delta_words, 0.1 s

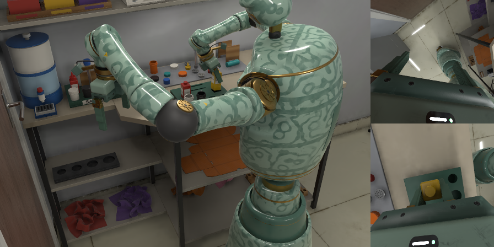R 124 804 1562, 39 92 8, 38 -8 -92, 35. L -211 565 896, 0 100 0, 39 0 92, 110. Base. Camera 889, -2 56 83, 100 3 0

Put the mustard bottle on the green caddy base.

R down 5 close 2 L right 0 B500500500
